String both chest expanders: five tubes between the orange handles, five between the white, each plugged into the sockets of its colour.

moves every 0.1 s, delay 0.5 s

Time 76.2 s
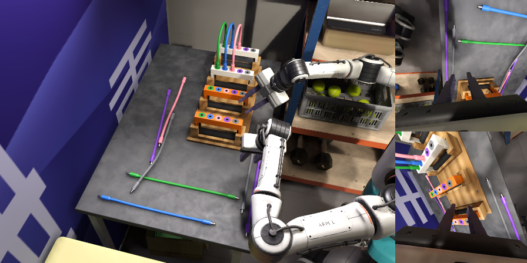C550 R542750483451585521556549433037e645710491 L540754424486595528401484504036e536696331

R513515489503490487500 L499511468488503498500
R513514488503489486500 L499511468488504498500
R512513487503489486500 L499510468488504499500
R512513487503490486500 L499509468489503499500
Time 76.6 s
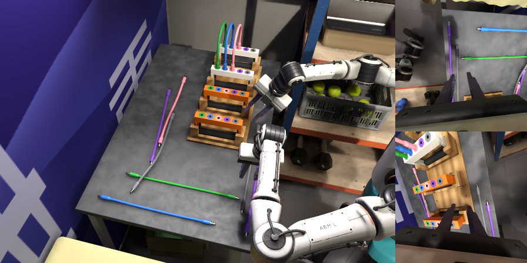C550 R549756479466592518576538447037e642708489 L539760411489599513402487512036e537696328

R512513487503490486500 L499508468489503498500
R511511486503491487500 L499507469489503498500
R510509487503492488500 L499506472490503499500e501496497
R509507490503493490500 L500505478492502499500e501496498
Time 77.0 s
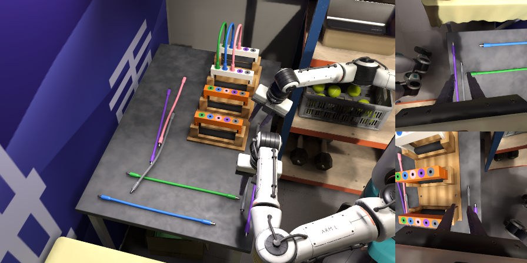C550 R554763474483597518589523462037e637707484 L539765397492600496402492519036e538697325

R506505493502495493500 L500502485494501499500e501501498
R503502496 L500501492e500501501
L500501498
R500500501500500500500
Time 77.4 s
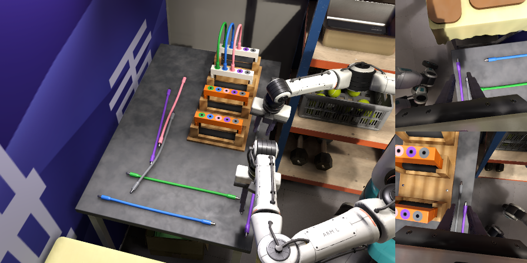C550 R559767468499598521597506476037e631707476 L538768383493598480403498524036e539696322

hold
hold
hold
hold
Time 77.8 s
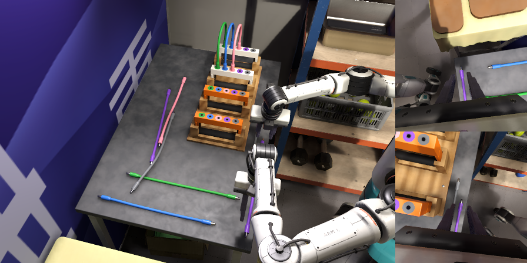C550 R561769466505597523598500480037e629707473 L538769379494597475403500525036e540696321

hold
L501501500
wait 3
R500503498500498500490 L500502500500499500494
R499507497500496500500 L500506500500498500500
R499514496500496500500 L500513499500497500500
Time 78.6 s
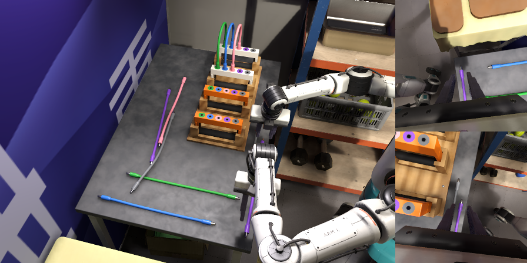C550 R560769466505597523598500480037e629706472 L538769379494597475403500525036e539696321

R498519496500497500500 L500519499500497500500
R499519498500498500500 L499520499
R500516500 L500517500
R500512500 L500511500
R500508499 L500507500
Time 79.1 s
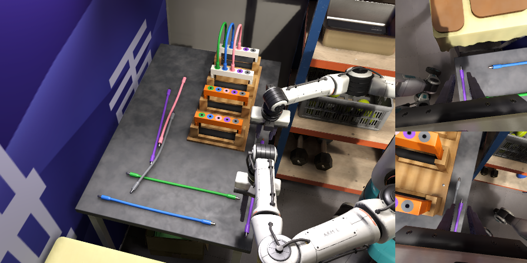C550 R560771465504597523599500484037e629708472 L538771379494597475403500523030e539697321

R502504499 L500504500
R504501500
R505500500
R505500500 L500500500
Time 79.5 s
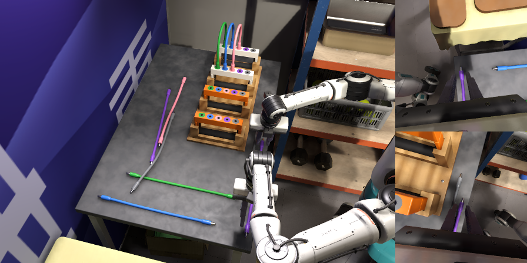C550 R560779465503597523599500486027e630711471 L538779379495597475402500521030e539699322

R503502499 L500503500
R501505500 L500506500
R501508500 L500507500
R502510500e500501499 L500506500
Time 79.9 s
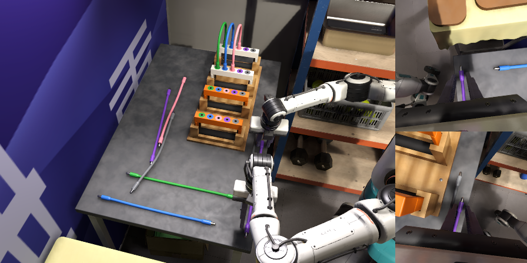C550 R561780464503597523599500486027e631713472 L538780379495597475402500521030e539700322

L500504500
R500502500
hold
R500500500500500500474 L500500500500500500470
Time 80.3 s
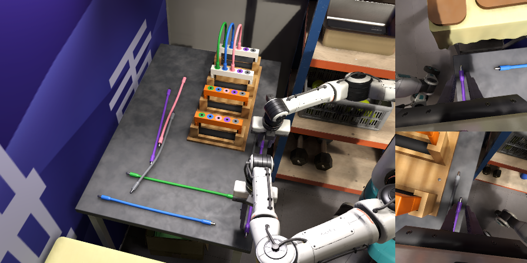C550 R561780464502597524599501486027e631713473 L538782379495597475402500521030e539700322

hold
hold
hold
hold
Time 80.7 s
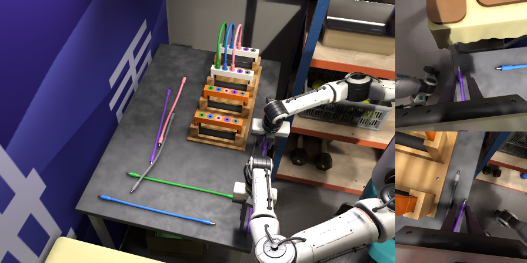C550 R562783464503597523599500486027e631713473 L538783379495597475402500521030e539700323

hold
hold
hold
hold
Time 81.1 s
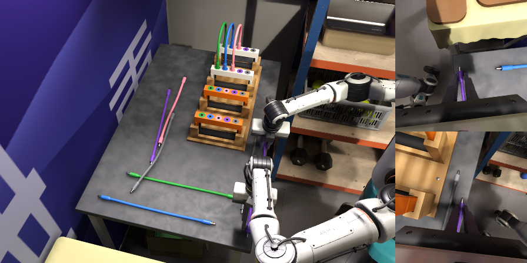C550 R562783464503597523599500486014e631713473 L538783379495597475402500521013e539700323

hold
hold
R500500499
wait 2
R500500500
R500499500 L500499500500499500500
R498494498498503502500 L500494500502498500500
R495488497496506505500 L500488501504497500500
R493482497495509508500 L500482505507497500500
R492477499494512511500 L499479509509496501500
R491475505495513512500 L497479517510495501500
R492476511496513512500 L495481524511495501500
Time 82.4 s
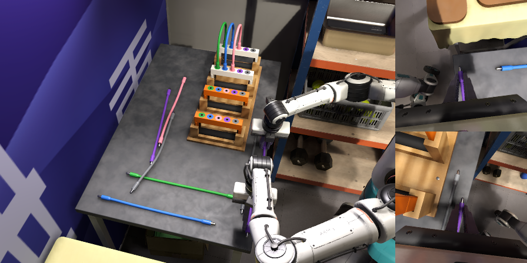C550 R562782464502597522599501484014e631713473 L538782379495597476402500520013e540700322

R493477515497513512500 L493483529511496502500
R494477518497514513500 L493484532512496502500
R495478519498514513500 L492485535512496503500
R495479520498513512500 L492485536512496503500
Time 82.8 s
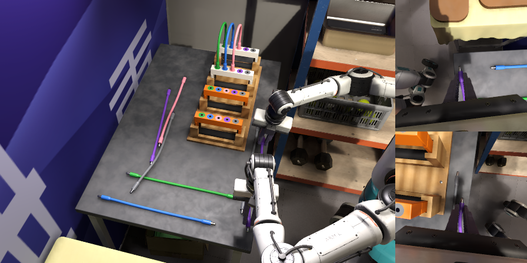C550 R559773464491598516594514468014e635712480 L538773383495599488401497514013e542697317

R495479522499513512500 L492485537512496503500
R495480523499514513500 L492485537512496502500
R495481523499514513500 L492485538512496502500
R495483525499513512500 L492485538512496503500e495496514
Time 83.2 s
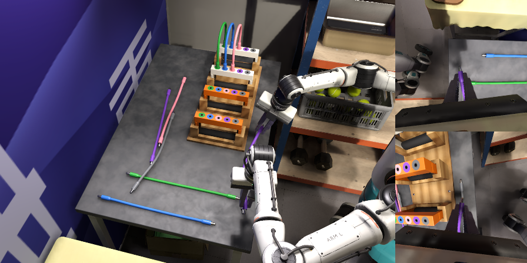C550 R556763471475596515581530449014e642711488 L535766397492600505401492506013e541696318

R494484525500513512500e513499510 L492486538512496503500
R494485525500514513500 L492485539512497503500
R493485525500514513500 L492485539512497502500
R493487525499513513500 L493485539512496502500
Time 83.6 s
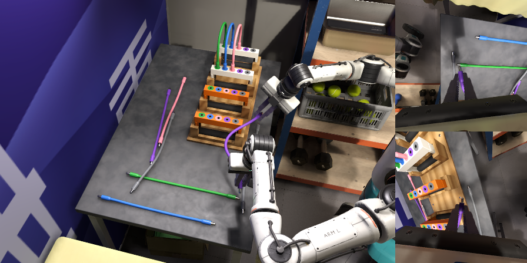C550 R554754481461590521561542433014e648712494 L531760413488597522401488498013e539696323

R493488526499513513500 L493485539512496502500
R494488525499513513500 L494485540511497503500
R494490525499513513500 L495485540511497503500
R493492525499513513500 L496485541512497502500
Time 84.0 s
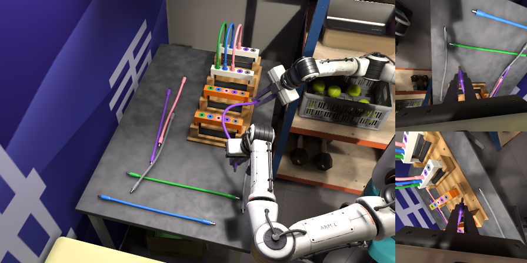C550 R551747492449581530537551423014e653712497 L528753430483591537402486491013e537695330

R493493526499514513500 L498485541512497502500
R494494527499514513500 L499486542512498502500
R495495527499513513500 L501487543512498502500
R497496529499513513500 L503488544512498501500
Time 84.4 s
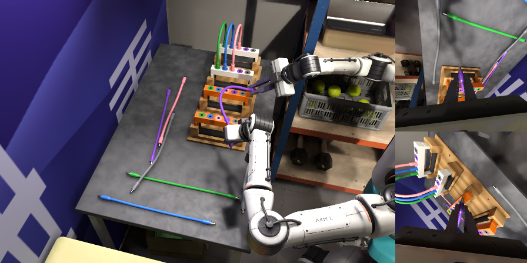C550 R548742505441570540507555416014e657715499 L525746450477582552403485482013e535696338

R498497530498512514500 L505490545512498501500
R499497530498512514500 L506493546512498501500
R501498531498512514500e506508500 L508496547511498502500
R502497532498511515500 L509498549511498502500
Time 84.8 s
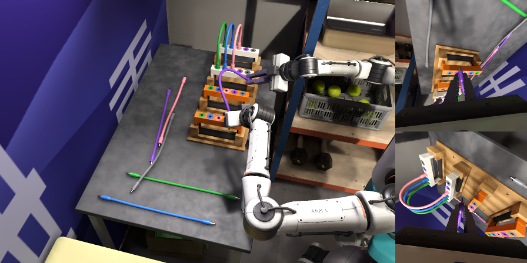C550 R546739515438560550483552417014e658719498 L525741466474573564404486476013e534699349

R504498534498511515500 L510499551512499501500e510513535
R505499535498510515500 L511500552512499501500
R506500538498509515500 L512501552512498501500
R507501542497509515500 L514503552512498501500
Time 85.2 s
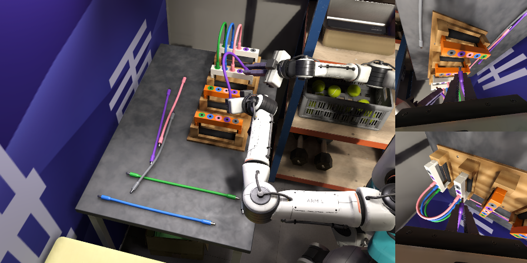C550 R545738528437548561457543421014e661723498 L528737486471561574405489471013e536703362

R505502547496508514500 L514504552512498501500
R503503550496507513500 L513504550511498501500
R504503550496506513500e497497500 L512503547510498501500e532513538
R505503547497505512500e496495501 L511503542509498501500
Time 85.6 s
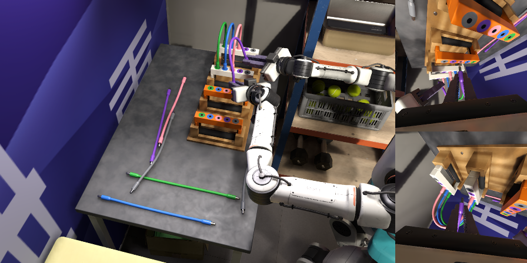C550 R547738544437536569437528428014e664727497 L533737509469547583406494468013e542710379

R505502536497503509500 L510503531507499501500
R503501524498502506500 L507503520504500501500
R501499511499501503500 L503501509502500501500
R500500503 L501501503
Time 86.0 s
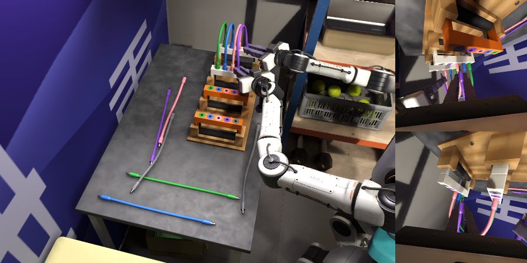C550 R550739565438528574425510434014e663728496 L538739531466533588406498465013e555718396

hold
hold
hold
hold
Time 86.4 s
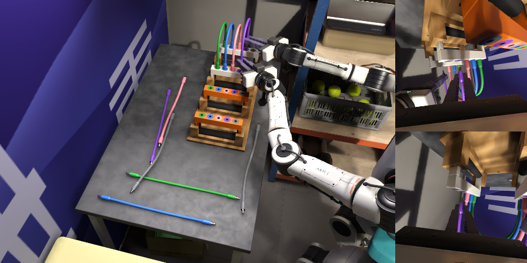C550 R551740577438524575423500436014e662727497 L542740541465526590407500464013e564720405

hold
hold
R500502500 L500501500
R500505500 L500504500
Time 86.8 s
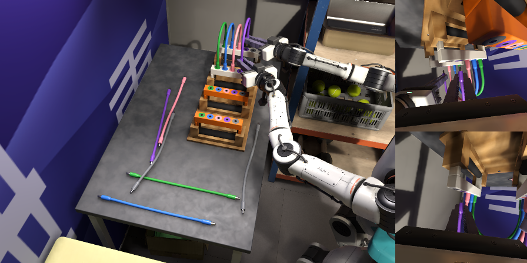C550 R551740577438524575423500436014e662727497 L542740541465526590407500464013e565720405

R499508499 L501508500
R499509499 L501509500
R500509500 L500508500
R500509500 L500508500
R500508500 L500509500
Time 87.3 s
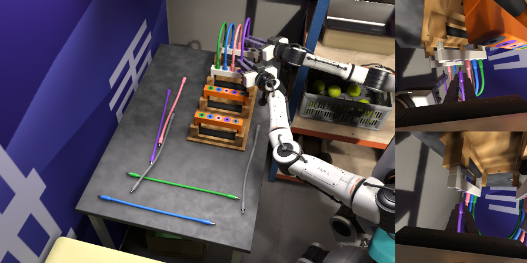C550 R551740577438524575423500436014e662727496 L542740541465526590407500464013e565720405

R500508500 L500509500
R501513501499501499500 L498512500499500499500
R502520503498501498500 L496518500498499498500
R503524504497501498500 L495521499497498498500
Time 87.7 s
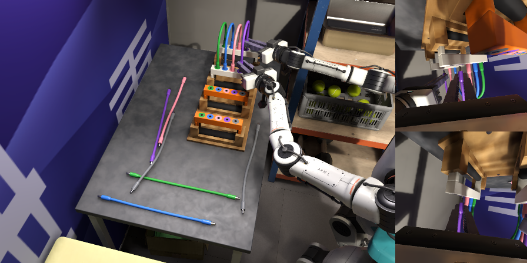C550 R551744577438524575423500436014e661728495 L542744541465526590407500464013e566723405

R504528506496502497500 L493525499496498498500
R505534507495502495500 L491530499495498498500
R506538508495502495500 L489534499494498498500
R506537508495502495500 L489532499
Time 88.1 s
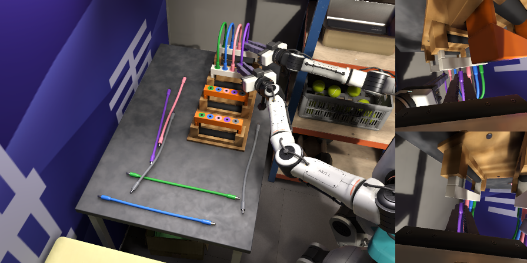C550 R551747577439523575423500437014e660729494 L542747541465525590407500464013e568724406

hold
R505532507 L489531498
R504528506495502495500 L490530498
hold
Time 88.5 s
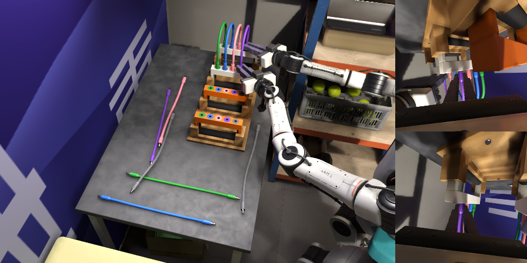C550 R551748577438523575423500437014e658730493 L542748541465525590407500463013e570725407

R504527507
hold
hold
R503521504497501496500 L492523499495498498500
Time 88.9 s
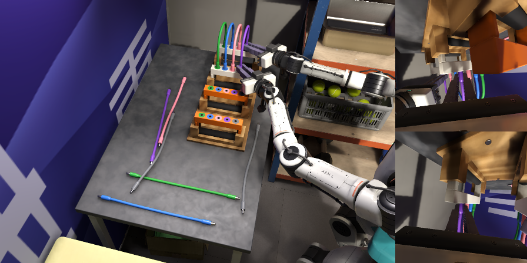C550 R551748577438523575423500437014e659730493 L542748541465524590407500464013e569725406

R502514503498501497500 L495515499496499499500
R501507501498501498500 L498508500497499499500e496496498
R500501500499500499515 L500502500498500500510
R500499500 L501500500
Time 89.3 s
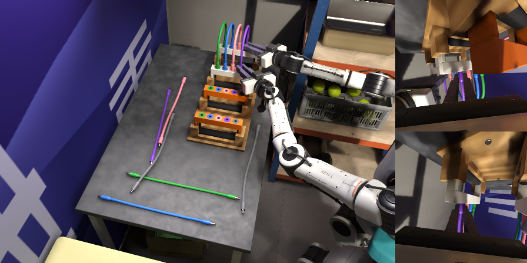C550 R551748577438523575423499437014e659730493 L542748541465524590407500464013e569725406

hold
hold
L500500500
L500500500500500500500
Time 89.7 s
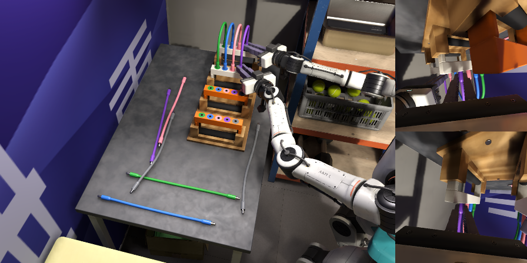C550 R551748577438523575423500437014e660731493 L542748541465525590407500464013e568725405

R501500499
R506498495 L503499493
R512497490e519507506 L506497486
R516495481e526510507 L508495477499501500500
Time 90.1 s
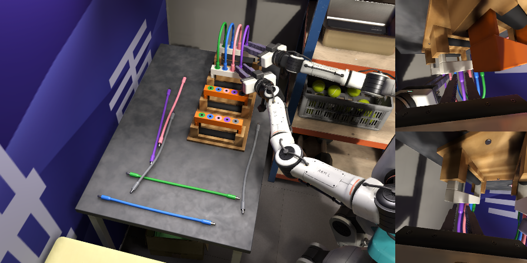C550 R551748577438524575423500437029e660730494 L542748541465526590407500464023e567724405

R515494470501499499500e528511505 L508493471498501500500
R508494459502496496500 L503494465494502501500
R500493452503494494508 L497494463491503502513
R492493447503492492500 L492494462489504502500
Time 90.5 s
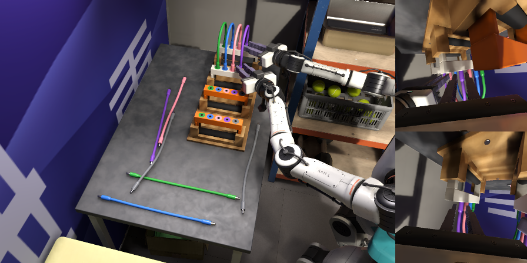C550 R553747576438524575423500437029e665732495 L543748539465526590407500464023e565726402

R487494446504490490500 L490496463487505503500e471471473
R482496449504488489500 L489496463486505503500e474467475
R478499454504486488500 L488497465485505503500
R476501460504486488500 L489498469486505503500
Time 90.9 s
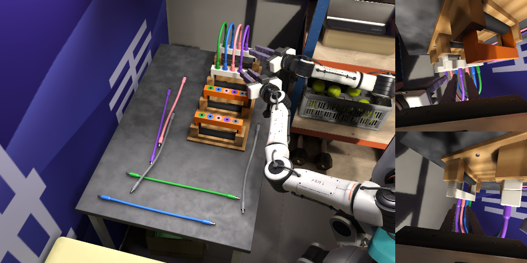C550 R558744561436525573425504434029e674736497 L545745525466531589406497466023e553725390

R476501465504486488500e484483504 L490498472486506503500
R478500471503486487500 L492499474486506503500
R481498475503486487500 L493499476487505503500
R485498477503486487500 L494500477488505503500
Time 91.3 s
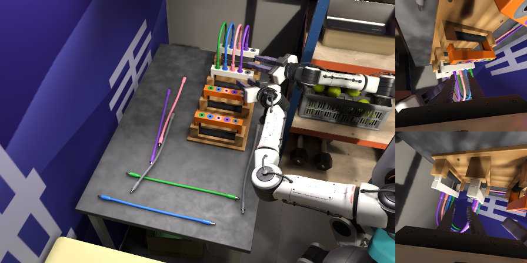C550 R551742538430531564438518423037e672734497 L541743509470545584404487474036e542712378

R488499479503487486500 L493499478488506502500
R491499480503488485500 L493499478487506502500
R492499480503488485500 L494499478488506502500
R494500482503488485500 L494500479488506502500e498484495
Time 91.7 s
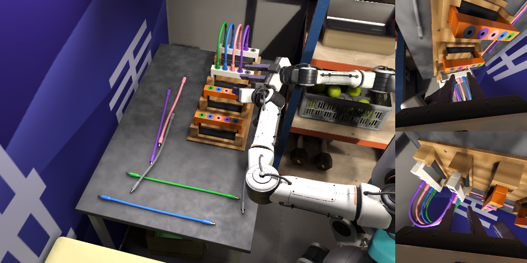C550 R542742524425542551460533414037e665726499 L537742497474560575404477485036e538703372

R495502482504489485500 L493499479488506502500
R497502482504490485500 L494498480489506502500
R498502483503491485500 L494499480490506501500
R499501487502493488500 L495499484492505501500
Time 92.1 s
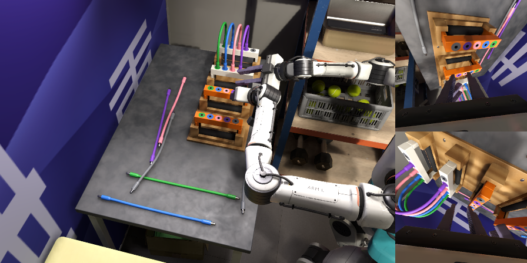C550 R536742514427558537489544411037e658717499 L534741486478574564404472500036e537696369

R500501490501495492500 L496499490494503501500
R501501495 L498500495
R501500499500499499500
hold
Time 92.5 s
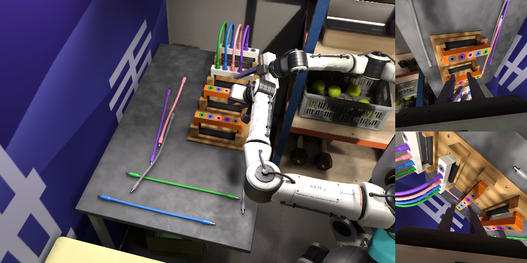C550 R534742506437571530513548413037e650708496 L531741477482583553406470514036e536691367

hold
hold
B506500504
B517500512
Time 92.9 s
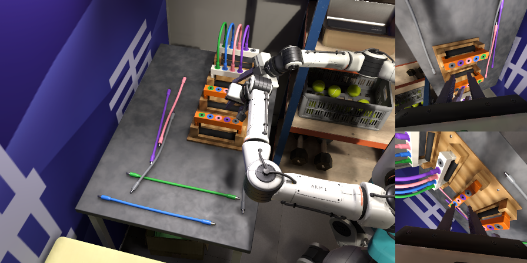C550 R535742504441576528521548415037e648706495 L530741474483585549406470518036e536690366

B529501521
R497503501 B539501528
B548501534
L499500500 B555502539
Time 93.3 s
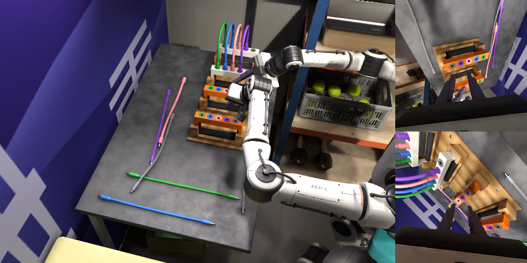C550 R533742503440575527522548415037e647706495 L529740474482585549406470517036e536690366

L499501500 B561503544
R499500499 L499501499 B564503546
B565502547
B564502546
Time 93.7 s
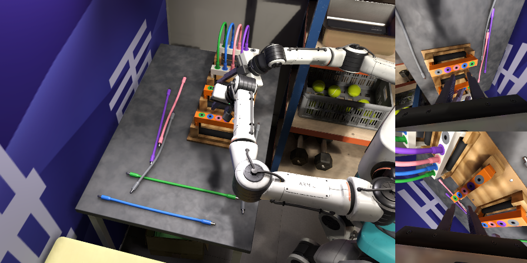C550 R513742503439576523528548417037e626706504 L511741474478585548405470510036e526690367

B561503544
B555503540
B547502535
B539501528
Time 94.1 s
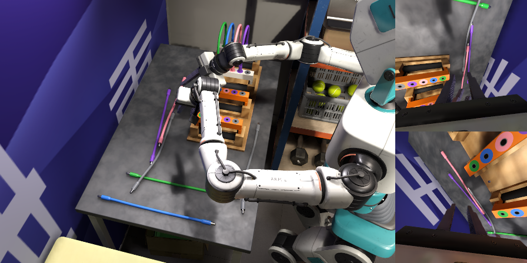C550 R476742499436576514540548422037e588706515 L478741470472585544405470497036e508690366

B529500521
R501500501 B517500513
R502499501 L501499501 B506500505
hold
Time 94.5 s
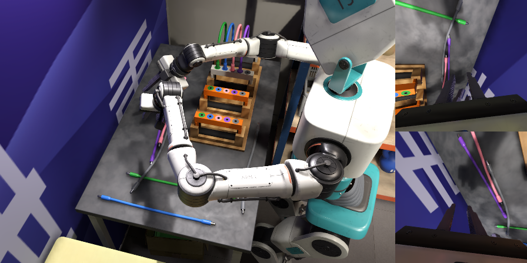C550 R442743490435576505550548428037e554706521 L448741462467585540406471484036e493690363

hold
hold
hold
hold
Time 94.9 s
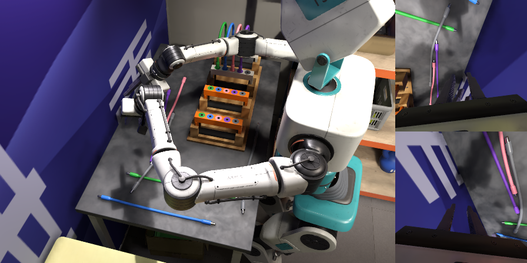C550 R434743488435576503552548429037e542706523 L441741459465585539406471481036e488690362

R504504500502498497500 L500504495497502499500
R509508500505496494500 L500508490494503498500
R514512501507494490500 L501513485492505498500
R518515502509493487500 L502516480490507497500
R520516503509492487500 L501517477489508497500
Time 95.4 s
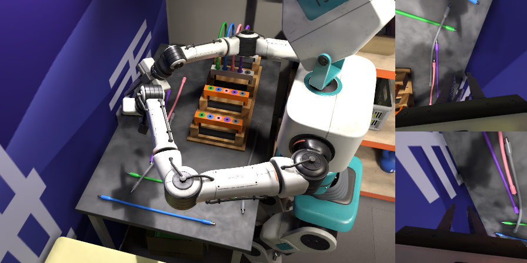C550 R435742488435576503552548429037e542706523 L441741459465585539406470481036e488690362

R522516505509491487500 L501517477488508496500
R523517508509491486500 L501517477488507496500
R523517509509492485500 L501517477488507496500
R523517510509492485500 L500518476488508496500
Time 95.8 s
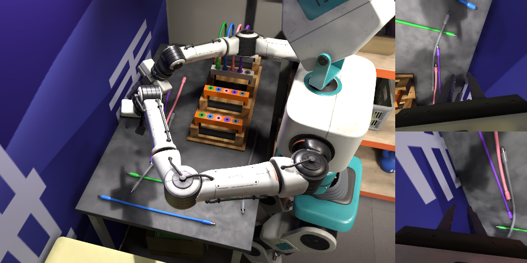C550 R439747489443582505562547437037e541704521 L442745454469590532405471490036e488690362

R523517510509492486500 L500517476488508496500
R523517511509493486500 L501516477488508496500
R523516512509493485500 L501516477488508496500
R522514512509493484500 L500516476488508496500
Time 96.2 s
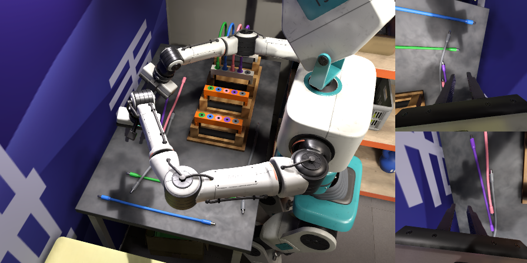C550 R449754491460591511578540452037e540703520 L442752444478596519403476506036e488691363

R521513513509494485500 L500515476488508496500e499500505
R521512512508494486500 L500514478489507496500e499499506
R520511511507495486500 L500513480490507497500
R515508509506496489500 L500510484492505497500
